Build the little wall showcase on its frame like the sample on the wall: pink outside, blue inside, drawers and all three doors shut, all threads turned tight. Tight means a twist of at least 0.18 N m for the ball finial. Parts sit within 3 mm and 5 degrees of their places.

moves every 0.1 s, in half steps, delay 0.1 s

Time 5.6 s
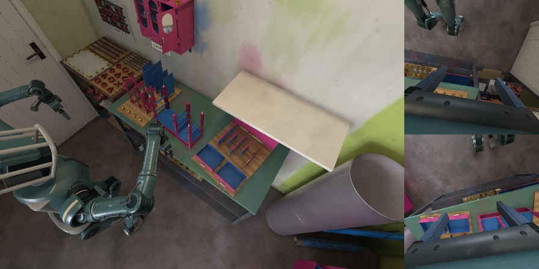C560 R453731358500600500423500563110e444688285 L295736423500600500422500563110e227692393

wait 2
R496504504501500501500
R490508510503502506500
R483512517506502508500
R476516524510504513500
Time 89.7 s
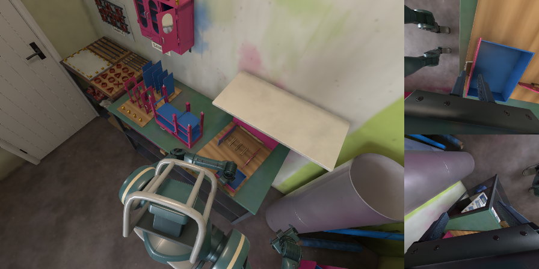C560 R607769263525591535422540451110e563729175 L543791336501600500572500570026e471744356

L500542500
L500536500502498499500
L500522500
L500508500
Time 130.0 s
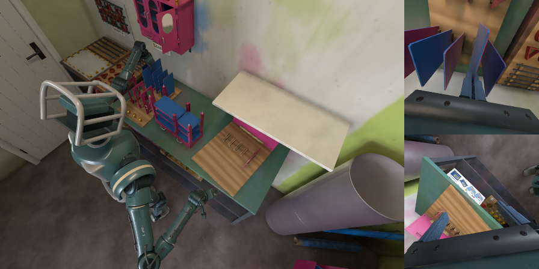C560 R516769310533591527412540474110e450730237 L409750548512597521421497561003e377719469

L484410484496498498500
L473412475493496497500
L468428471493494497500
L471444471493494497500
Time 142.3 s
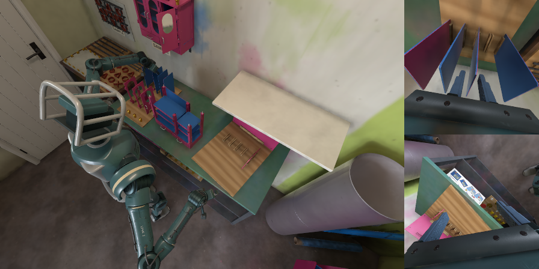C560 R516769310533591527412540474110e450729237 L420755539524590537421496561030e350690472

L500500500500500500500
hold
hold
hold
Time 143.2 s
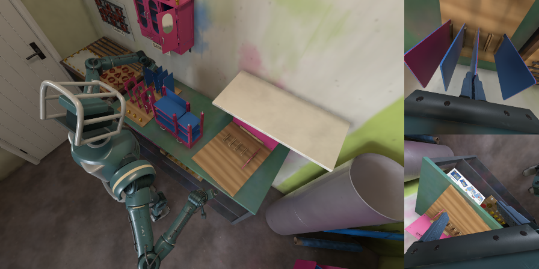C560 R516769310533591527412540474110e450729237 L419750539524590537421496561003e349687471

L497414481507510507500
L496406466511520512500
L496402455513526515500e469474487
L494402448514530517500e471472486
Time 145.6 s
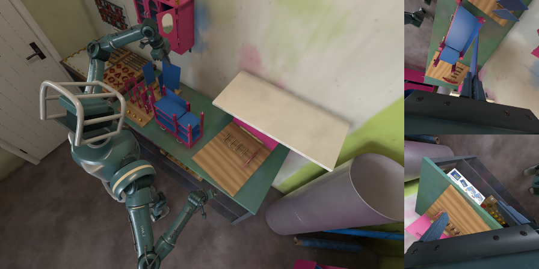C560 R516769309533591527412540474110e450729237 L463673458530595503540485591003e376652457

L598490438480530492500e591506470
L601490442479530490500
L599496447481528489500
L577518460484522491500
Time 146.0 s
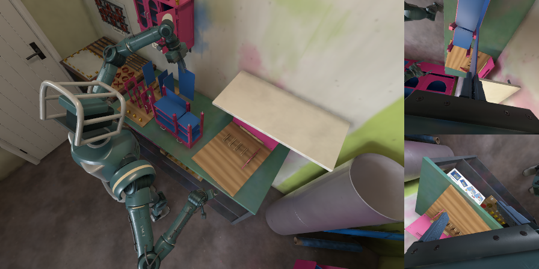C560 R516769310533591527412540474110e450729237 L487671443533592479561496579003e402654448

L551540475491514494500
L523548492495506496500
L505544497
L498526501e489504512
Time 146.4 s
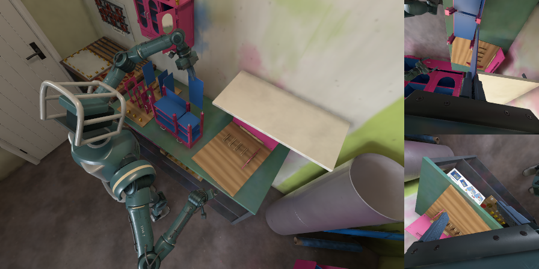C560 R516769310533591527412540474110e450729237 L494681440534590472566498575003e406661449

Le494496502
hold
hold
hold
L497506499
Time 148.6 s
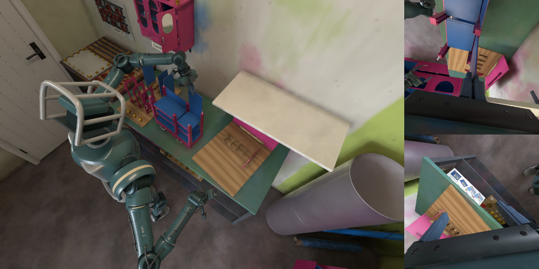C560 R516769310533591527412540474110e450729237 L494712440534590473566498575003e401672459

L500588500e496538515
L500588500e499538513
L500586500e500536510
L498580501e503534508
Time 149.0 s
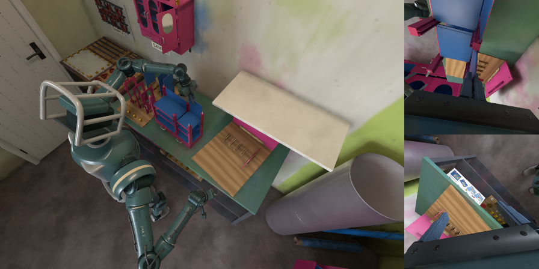C560 R516769310533591527412540474110e450729237 L494731440533590472566498575003e400680462

L500566500e502532506
L500546500e498520504
L500526500
L498510501
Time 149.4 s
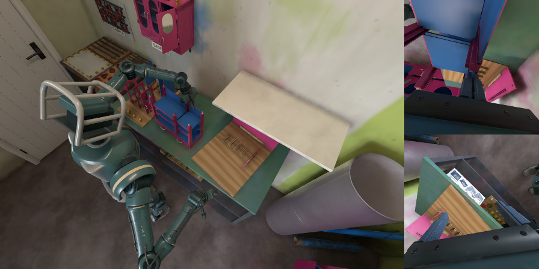C560 R516769310533591527412540474110e450729237 L494742440533590472566499575003e401685463

L500502500
L500502500
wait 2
L500502500500500500517
hold
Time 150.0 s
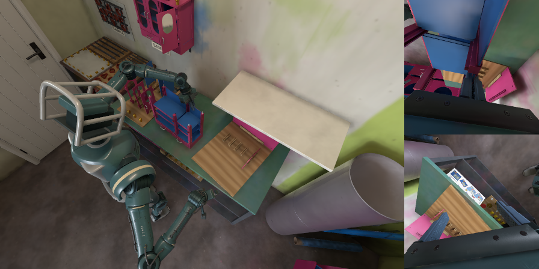C560 R516769309533591527412540474110e450729237 L494742440534590472566498575003e401685463

hold
L500500500
hold
hold
L495488503
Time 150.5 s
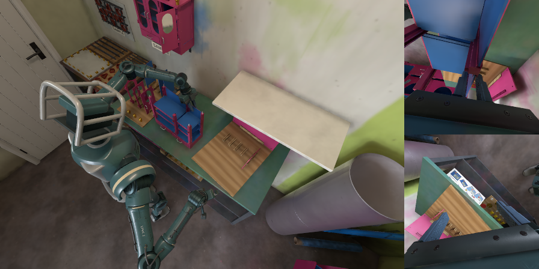C560 R516769310533591527412540474110e450729237 L494743440534590472566499575020e401685463

L490468510
L475448520500496500510
L456438532499490503500
L435444544497482507500e436468519
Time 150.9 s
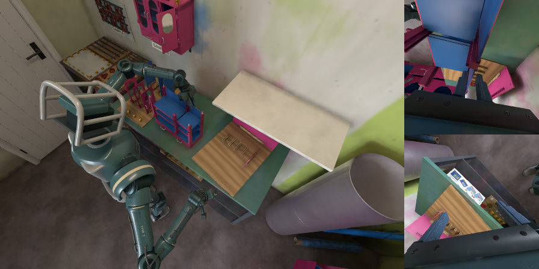C560 R516769310533591527412540474110e450729237 L491736442534590473565498576020e397683464

L421462551496474508500e421472522
L412474555496468508500e411480522
L409478554495466511500e410488517
L408482557495466511500e411494512
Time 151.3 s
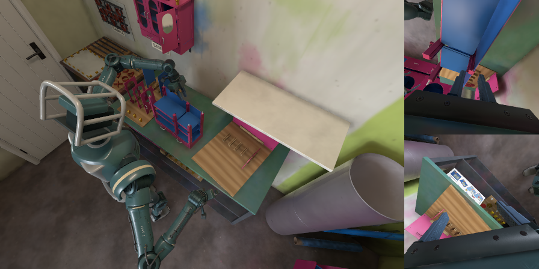C560 R516769310533591527412540474110e450729237 L475727452535591477550503586030e381677469

L411482558497466509500e415496507
L412488562497466509500e420502503
L414492570498466508500
L418502575501464509500
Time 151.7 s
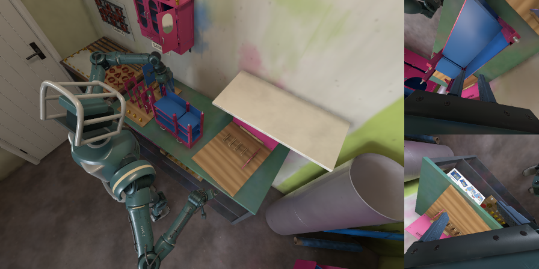C560 R516769309533591527412540474110e450729237 L456723465534593483526509596030e362677471

L425508578503464508500
L430514581504466507500
L433518586504466507500e454512493
L437522589506466506500e461510492
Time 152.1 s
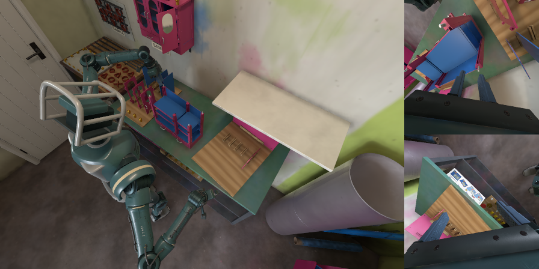C560 R516769309533591527412540474110e450729237 L439725482532594493500508600030e348681470

L438526590509466506500e467514494
L439528592508466504500e472516495
L442526592507466503500
L442524592508464502500
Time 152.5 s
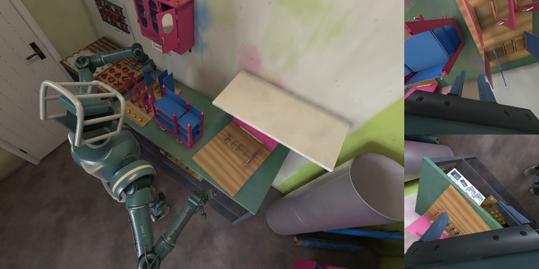C560 R516769309533591527412540474110e450729237 L425730501529596505474503597030e340684468

L442526592508464502500
L443524594507464500500
L445522593505464497500
L446522595505466497500e507502503
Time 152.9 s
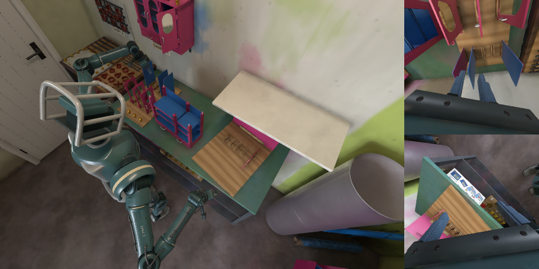C560 R516769309533591527412540474110e450729237 L412735521526595517450498586030e337687468

L446522595505466497500e512500504
L447520594507466496500e520502508
L450522590505466497500e530500509
L464526572505474497500
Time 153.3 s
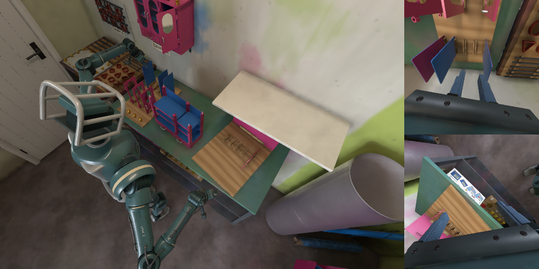C560 R516769310533591527412540474110e450729237 L400740542523594527429497570030e340688469

L485530546503484498500
L498528523
hold
hold
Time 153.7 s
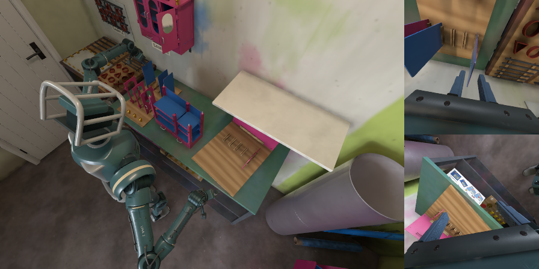C560 R516769310533591527412540474110e450729237 L395746553520593531420497560030e346689471

hold
hold
hold
hold
L504520507
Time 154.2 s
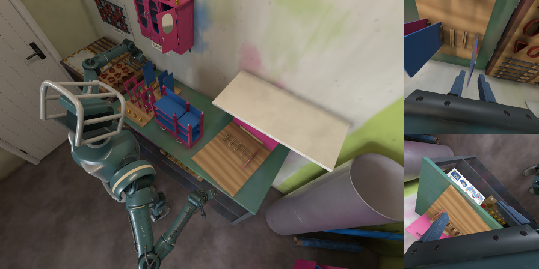C560 R516769310533591527412540474110e450729237 L396746553520593531420497560030e346689471

L509540513503500501500
L512546514
L509540513
L506524508
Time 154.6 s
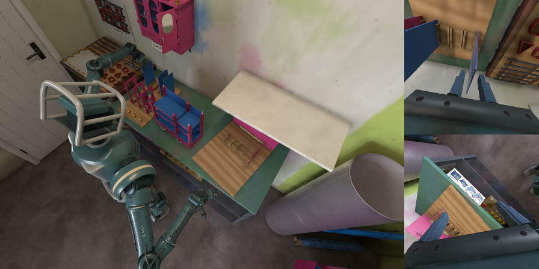C560 R516769310533591527412540474110e450729237 L397754555520592532420496560030e350692472

hold
hold
L499500498500500500470
L500500500
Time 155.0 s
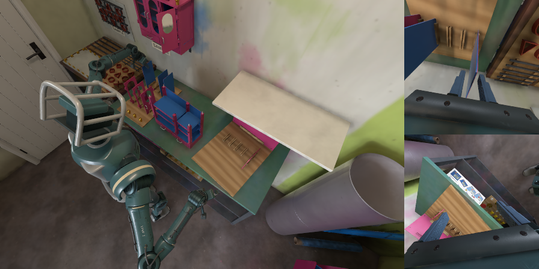C560 R516769309533591527412540474110e450729237 L398756556520592533420496560030e352693472

hold
hold
hold
hold
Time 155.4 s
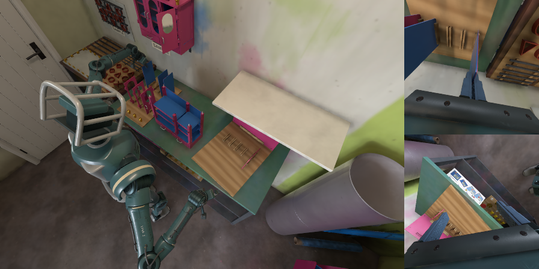C560 R516769310533591527412540474110e450729237 L398756556520592533420496560003e352693472

hold
hold
L500476500
L499450498
L497426492500504500500
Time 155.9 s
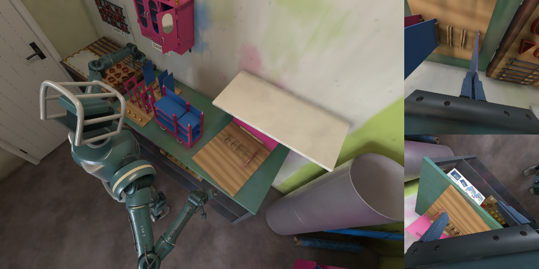C560 R516769310533591527412540474110e450729237 L398753556520592532420496560003e352693472

L490416482499512503500
L481410469502522506500e457466486
L475406456503530508500
L472406449504536509500
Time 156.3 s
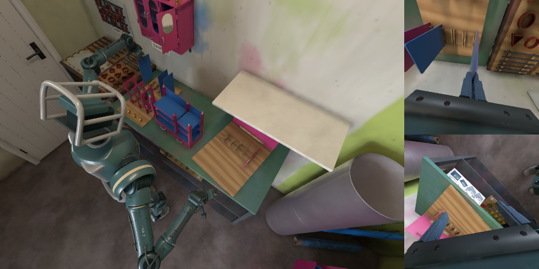C560 R516769310533591527412540474110e450729237 L395735551520593531428493569003e346687471

L471404447502536511500
L472406449501536509500
L472406449501536509500
L473408446502536511500
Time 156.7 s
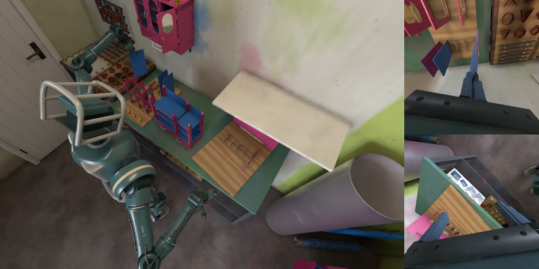C560 R516769310533591527412540474110e450729237 L388712539521594526452487587003e334683466

R499500503501500502460 L479408440502538511500e482482488
R492496520504500507460 L489416430501538509500e482484488
R482492541511502512460 L499428421498538508500e490482492
R472488565518504519460 L513444409494538509500
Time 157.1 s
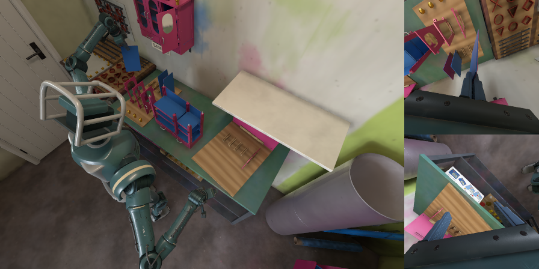C560 R515768312530591529411537475093e452729237 L385696526521595522475483595003e331681464

R464486582521504524460 L527458400491536508500
R461482589523504528460 L538474395491532508500
R458478591525504529460 L545484395490530507500
R450472594523500530466 L549492394488528508500
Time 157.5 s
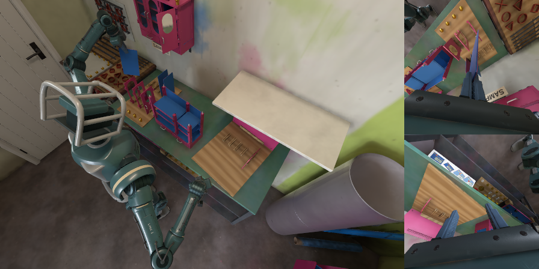C560 R507765330515589542404524483057e462728240 L391688505519598512500488599003e330679463

R445468593521498527500 L549494397488528508500e513480501
R449468575516496523500 L543496410490524507500e512478499
R454470557511496519500 L536496428491518504500
R456472549508494516500e555438523 L531498435492516503500
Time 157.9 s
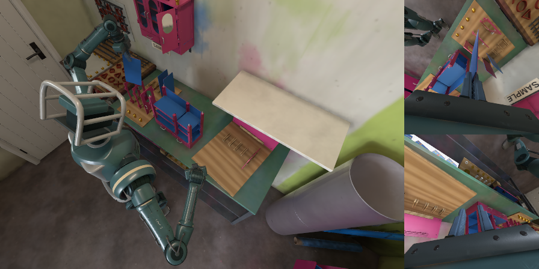C560 R496759347498585553402507483028e477721245 L400687485515599502519496598003e332675463

R457472544505494514500e546464525 L531498438492516503500
R458470538502492513500e529532536 L529496439493516504500
R456466539503490512500e519578550 L531496438493516504500
R450464541502490511500e524578564 L532498433493518504500
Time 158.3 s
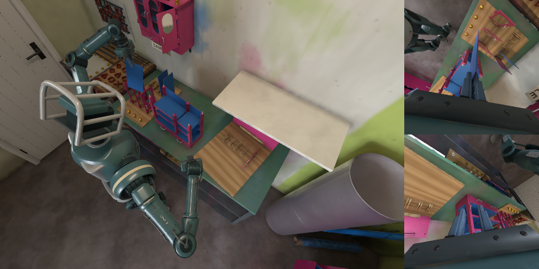C560 R487752356486583555402498479028e486717251 L406686472512599495530501595003e336672464

R442454549500490510500 L539502418491522504500
R433444558496488508500 L545508406491526504500
R432440560493490504500 L553520404491530501500e540476502
R436438563493492500500e560508650 L554534405492532498500e540480502
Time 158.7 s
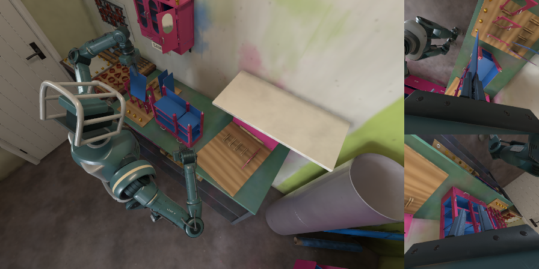C560 R472740369476583551405490471028e497734277 L417689451507599486549508587003e345666464

R441438562489494495500 L552548412491532494500e539490505
R443436563489496491500e547454666 L550558420490534492500e539498508
R447434565488498486500e539412655 L550568428492534491500
R449438564487498485500e529380632 L549574433494532487500
